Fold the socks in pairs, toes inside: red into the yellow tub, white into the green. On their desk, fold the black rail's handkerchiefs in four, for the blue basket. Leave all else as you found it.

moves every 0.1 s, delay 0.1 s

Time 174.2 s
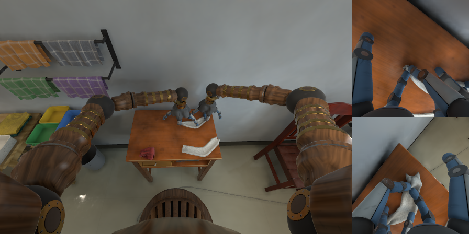C554 R554714403500600500498500400001t500488674i616500677m500508672r384500677e615595336 L507712393500600500522500597001t500507682i625500673m500486681r376500673e417613346 E500554

Li498500501r505500502
R499501499t500501500 Li496500502r504500502
Li497500501r504500501
L499503499i498500501r504500501
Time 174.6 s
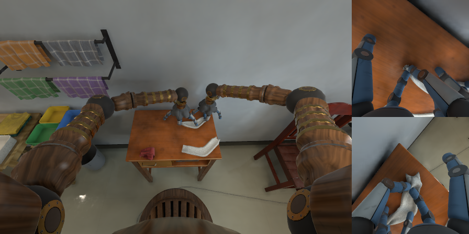C554 R554714403500600500498500400001t500488674i616500677m500508673r384500677e615595336 L507712393500600500522500597001t500507682i620500675m500486681r381500676e417613346 E500555

R499502500 Li498500501
Li497500501
Li498500500
Li498500500
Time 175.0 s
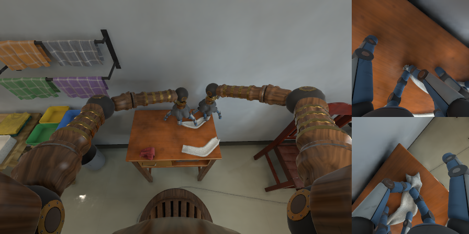C554 R554714403500600500498500400000t500488674i616500677m500508673r384500677e615595336 L507712393500600500522500597001t500507682i617500677m500486681r385500677e417613346 E500554

hold
L499502499
R499497499 L499497499
R500491499 L499491498500501501500
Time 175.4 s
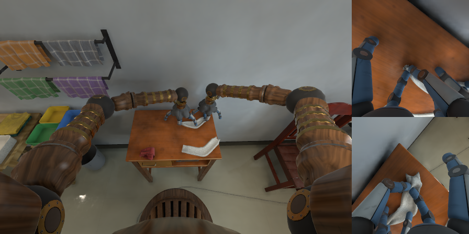C554 R554714403500600500498500400000t500488674i616500677m500508673r384500677e615595336 L507712393500600500522500597001t500507682i615500677m500486681r385500677e417613346 E500554

R500487500t500502499m500497498 L499486498t500484492
R499484499 L499483498
R498482497 L498482497
R498480495 L498481495
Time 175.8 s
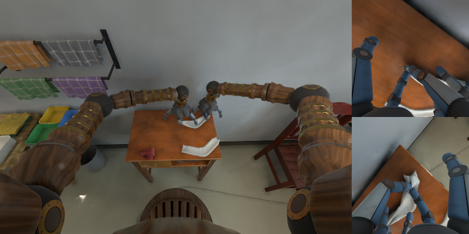C554 R554709402500600500498500400001t500488674i616500677m500508673r384500677e617592335 L507707392499600500523500597001t500506682i615500677m500486682r385500677e415611346 E500554

R499481493e510488496 L499482493m500523487
R500483492e510488496 L499482492
R499487491e510491495 L499487491
R499491490e510495494 L499492491
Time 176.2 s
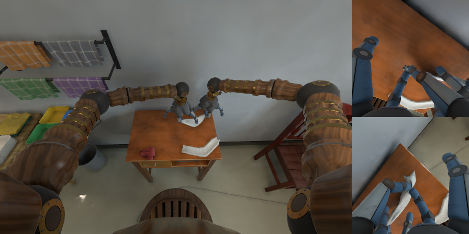C554 R554701400500600500498500400001t500488674i616500677m500508673r384500677e620587335 L507699390499600501523500597001t500506682i615500677m500486682r385500677e412607347 E500554

R499494489e511495493 L499495489
R500496487 L500496487
R500496484 L501496484
R501495482 L501495482
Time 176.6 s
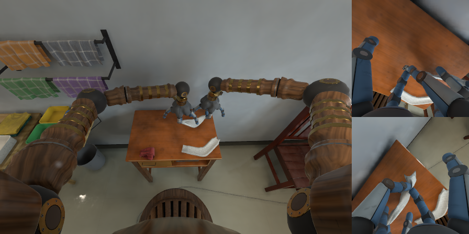C554 R554698396500600500498500400001t500488674i616500677m500508673r384500677e623584333 L507696385499600500523500597001t500506682i615500677m500486682r385500677e410606347 E500555

R502496480 L501496480
R502496479 L502497479
R502497477 L502497477
R502497475e516495487 L502497476
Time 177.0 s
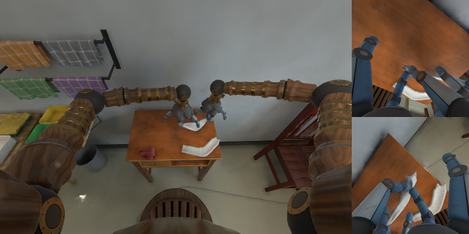C554 R555696387500600500498500400001t500488674i616500677m500508673r384500677e628583330 L508694377499600501523500597001t500506682i615500677m500486682r385500677e408607347 E500554

R503497474e516496486 L503498475
R503498474e516495486 L503499474
R503499475 L503499474
R504498475499501500500 L503499475
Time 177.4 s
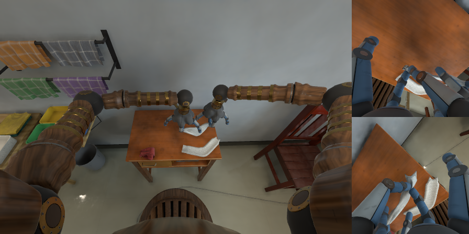C554 R556695377500600500498500400001t500488674i616500677m500508673r384500677e634581325 L509693366499600501523500597001t500506682i615500677m500486682r385500677e407608346 E500554

R504499475 L504499475
R503500475 L504499475499501500500
R503500476 L503500477
R503500478 L502500478
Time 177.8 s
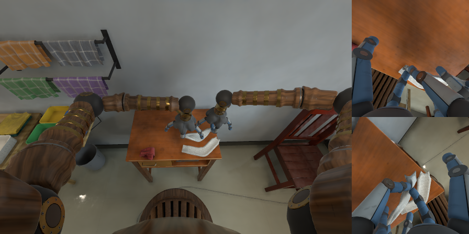C554 R558694366500600500497500400001t500488674i616500677m500508673r384500677e639580320 L511692355499600500524500597001t500506682i615500677m500486682r385500677e407609345 E500555

R503500479 L503501479
R503500480 L503501481e509508499
R503501482 L503501482
R503502483 L503502482
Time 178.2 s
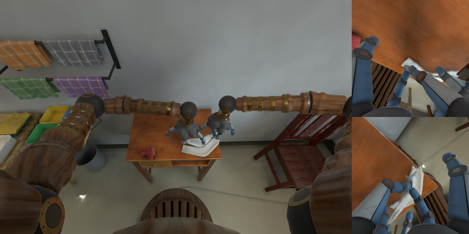C554 R560694356500600500497500400001t500488674i616500677m500508673r384500677e643580316 L513692346499600500524500597001t500506682i615500677m500486682r385500677e408612345 E500554

R502502482 L502502483
R502502483 L502502483
R502503484 L502503484
R502503485 L503503485
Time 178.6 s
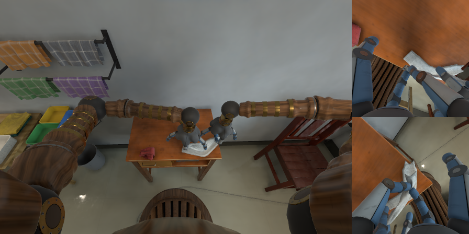C554 R562694349500600500497500400001t500488674i616500677m500508673r384500677e646580312 L514692339499600500524500597001t500506682i615500677m500486682r385500677e409614344 E500554

R503503486 L503503486
R503502487e508497489 L502503487
R501502492e506497492 L501502492
Re505498494
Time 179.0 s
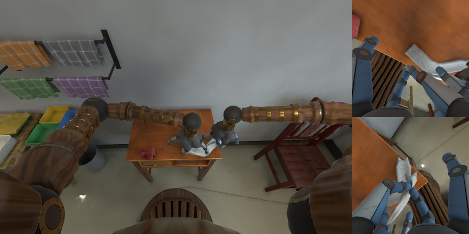C554 R563695342500600500497500400001t500488674i616500677m500508673r384500677e648580308 L515693332499600500524500597001t500506682i615500677m500486682r385500677e411616344 E500555

hold
hold
hold
hold
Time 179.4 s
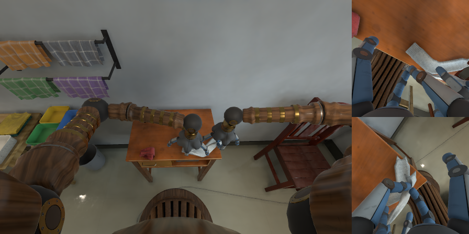C554 R563695342500600500497500400001t500488674i616500677m500508673r384500677e649580308 L516693331499600500524500597001t500506682i615500677m500486682r385500677e412616344 E500555

R498501501 L499501501
R498501502 L499502502
hold
hold
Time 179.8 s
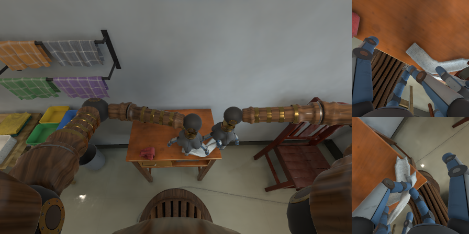C554 R563695342500600500497500400001t500488674i616500677m500508673r384500677e648580308 L516693332499600500524500597001t500506682i615500677m500486682r385500677e412616344 E500555

hold
R499505501 L499504501
R499509501 L499508503500500499500
R499510500 L499510504
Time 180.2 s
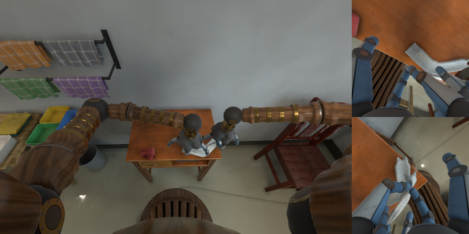C554 R563696342500600500497500400001t500488674i616500677m500508673r384500677e648581308 L516694332499600500524500597001t500506682i615500677m500486682r385500677e412616344 E500554

R499510500 L498510504
R498510503501500500500 L498510505
R498510505 L498510507
R497510507 L498510509
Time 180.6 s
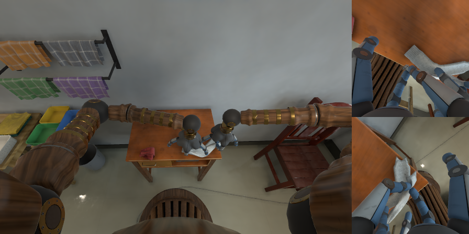C554 R563700342500600500497500400001t500488674i616500677m500508673r384500677e647584309 L516698334500600500524500597001t500506682i615500677m500486682r385500677e411617343 E500554

R497510510 L497510510
R497510511 L497510509
R497509510 L497510508
R497509508 L497510507
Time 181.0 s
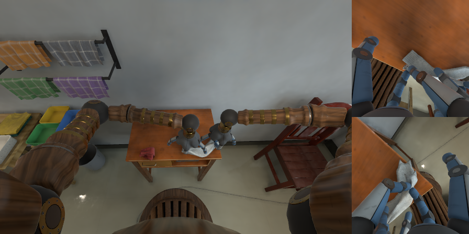C554 R562705346500600500497500400001t500488674i616500677m500508673r384500677e645587311 L515702337500600500524500597001t500506682i615500677m500486682r385500677e411618342 E500554

R498510507 L497511507
R498510505 L498511506
R498509504 L498510505
R498509504 L498509504
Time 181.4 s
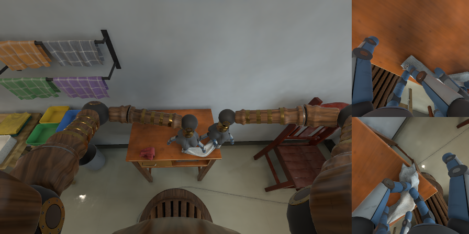C554 R561708349500600500497500400001t500488674i616500677m500508673r384500677e643589312 L514707340500600500524500597001t500506682i615500677m500486682r385500677e410619342 E500555

R498508504 L498508504
L499505502
L499502501
hold
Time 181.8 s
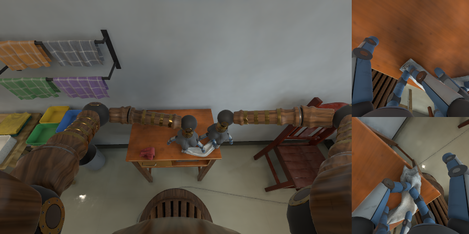C554 R561711350500600500497500400001t500488674i616500677m500508673r384500677e642591313 L514710341500600500524500597001t500506682i615500677m500486682r385500677e410620341 E500555

hold
Rt500499500i502500499m500499499r497500498 Lt500489494i503500499m500519489r497500499
Rt500489503i513500493m500511503r486500492 Lt500505498i515500493m500502494r487500494
Rt500478504i521500488m500525505r483500491 Lt500524499i521500488m500483498r478500488
Rt500478504i523500486m500528506r478500486 Lt500529498i522500487m500475500r479500487
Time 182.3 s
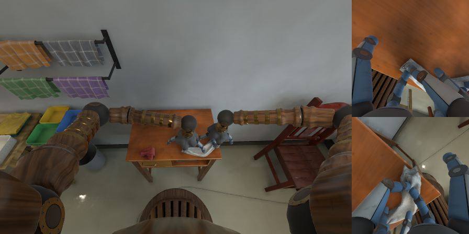C554 R561711350500600500497500400005t500485675i619500675m500510673r381500675e642591313 L514710341500600500524500597001t500507682i620500675m500486681r381500675e410620341 E500554

Rt500485502i519500487r482500487 Lt500525499i516500489m500475501r484500489
Ri511500491r487500489 Lt500513498i512500491m500487500r488500491
Rr493500494 Lm500496499
Rt500499500
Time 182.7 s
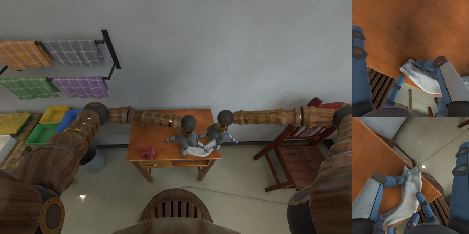C554 R561711350500600500497500400054t500463679i644500659m500536679r357500660e642591313 L514710341500600500524500597054t500536680i643500660m500463679r357500661e410620341 E500554

Ri504500496
Lr498500498
hold
Ri503500497
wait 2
Ri503500497
hold
Ri503500497
Ri503500497
hold
Ri503500497
Ri506500494
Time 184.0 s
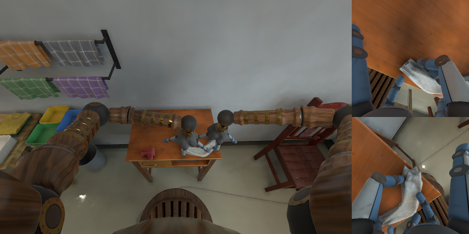C554 R561711350500600500497500400056t500462679i639500664m500537679r354500657e642591313 L514710341500600500524500597056t500538679i645500658m500462679r356500659e410620341 E500554

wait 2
R499491500 L499492500
R499482501 L499483500
R500478501 L498479500
R499480500 L497481500
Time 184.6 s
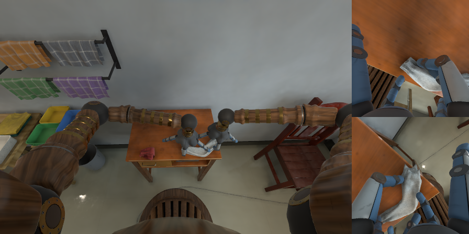C554 R561707350500600501497501400056t500462679i640500663m500537679r354500657e643589313 L514706341500600500524500597056t500538679i645500658m500462679r356500659e410618342 E500554

R500484500499502501500 L497483501
R500489501498504501500 L496485502500500500500
R502493503497506502500 L491487502
R504495503497508502500 L485489504
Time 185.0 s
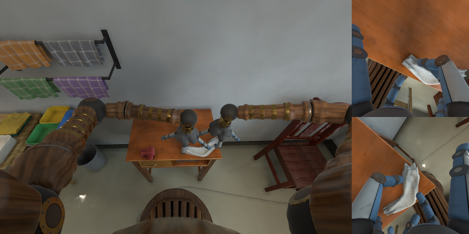C554 R561700350499600500494499400056t500462679i640500663m500537679r354500657e645584312 L513698342500600500524500597056t500538679i645500658m500462679r356500659e408615343 E500554

R507495504497510502500 L479490507
R509495505496511503500 L474491508e481494496
R510497506496511503500 L470493509
R510499506496511503500 L468494509
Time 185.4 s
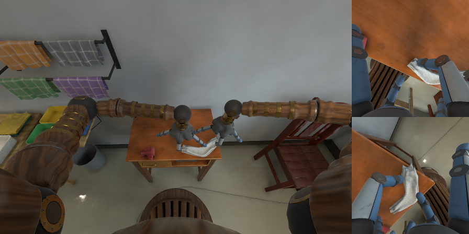C554 R564697352495600495480494402056t500462679i640500663m500537679r354500657e648584308 L505693344500600500524499597056t500538679i645500658m500462679r356500659e399611342 E500555

R509499505496510503500 L469495510
R508499505496510503500 L471495509
R506500505495510502500 L473496508
R505501505495509502500 L474497507
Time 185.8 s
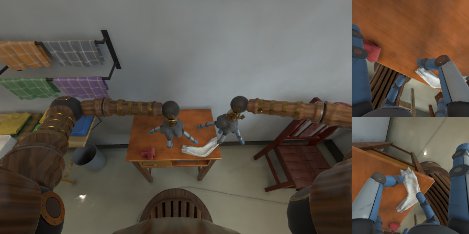C554 R569696354489599490465487407056t500462679i640500663m500537679r354500657e651585303 L492690348501600500524499597056t500538679i645500658m500462679r356500659e387608338 E500554

R504501505495509503500 L474498507
R504501505494509503500 L475498507
R503501504494508503500 L476499507
R503501504495507503500 L477499507
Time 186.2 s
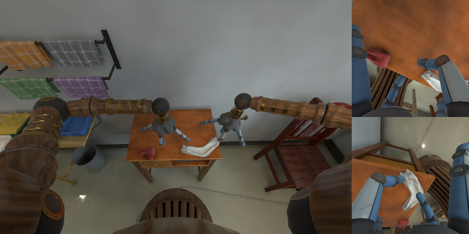C554 R571696356483597484453478415056t500462679i640500663m500537679r354500657e651587302 L481688351501600500524500597056t500538679i645500658m500462679r356500659e377604334 E500554

R503501504496507502500e502504495 L478499506
R502501504496507502500e501503497 L479499506
R501501504496507502500 L480500506
R501501503496506502500 L482501505
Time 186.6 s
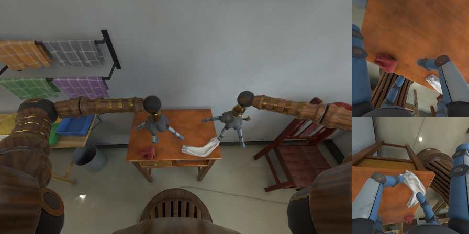C554 R572696357477595480445470422056t500462679i640500663m500537679r354500657e651589301 L472687354500600500524500597056t500538679i645500658m500462679r356500659e370601330 E500555

L488501503
hold
hold
hold
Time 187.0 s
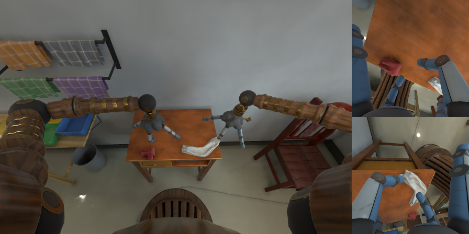C554 R573696357474594478441466426056t500462679i640500663m500537679r354500657e651590300 L467687355500600500524500597056t500538679i645500658m500462679r356500659e366600328 E500554

R499504500499502502500t500505500m500495500 L497502500
R498508500497504505500 L494502500
R498511499497505506500t500505500m500495500 L493501501
R498512499497506506500t500505500m500495500 L492501501
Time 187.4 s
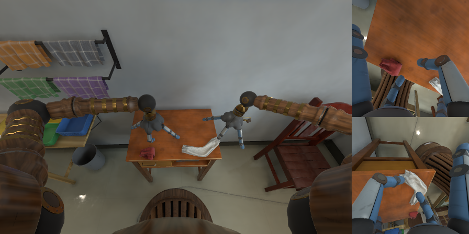C554 R572698357470592476441462429049t500466679i640500663m500534679r354500657e651593299 L466687355500600500524500597056t500538679i645500658m500462679r356500659e366600327 E500554

R497513499496506507500t500505500m500495500 L492501500
R498514499496506507500t500503499i505500495m500495498r501500501 L492501500
R498514499497507508500t500502500i506500495m500498500r499500500 L491501501e498502497
R498515499497507508500t500503499i505500495m500496499r501500501 L490501501
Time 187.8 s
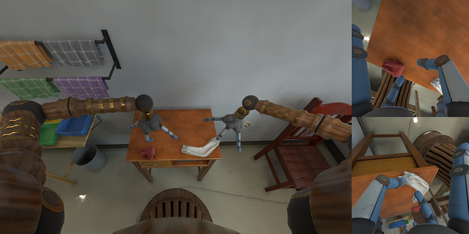C554 R571703357458587475439453436038t500471679i640500663m500529679r354500658e651601294 L463687355500600500524500597056t500538679i645500658m500462679r356500659e363599325 E500555

R499515499496507508500t500506498i502500498m500492497r505500505e498520487 L491501501
R500515500496507507500t500500501i503500497m500500501r501500500 L491502501
R500515501497505505500t500498501m500502501r497500497 L491502501
R499515500498503504500r496500496 L491501501
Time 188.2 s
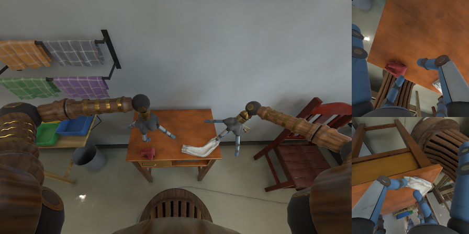C554 R571709356445580476439442446029t500475678i644500660m500523677r358500661e650610289 L459687355500600500524500597056t500538679i645500658m500462679r356500659e361599323 E500555

R499514500 L492501501
R499514500m500501500 L492501501
R499513501 L493501501
R499511501 L494501501
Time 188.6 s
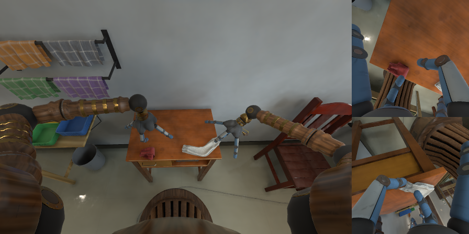C554 R571715356442577476440439449035t500472679i646500658m500527679r354500657e648615288 L456687355500600500524500597056t500538679i645500658m500462679r356500659e358598321 E500554

R499507500e499501500 L496501500
R499503500
hold
L499502501
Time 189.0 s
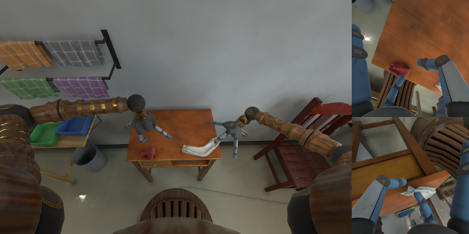C554 R571718356442578476440439448036t500472679i646500658m500528679r354500657e647616288 L455687355500600500524500597056t500538679i645500658m500462679r356500659e357598320 E500554

hold
hold
R500502502 L499501501
R502502503
R503501503
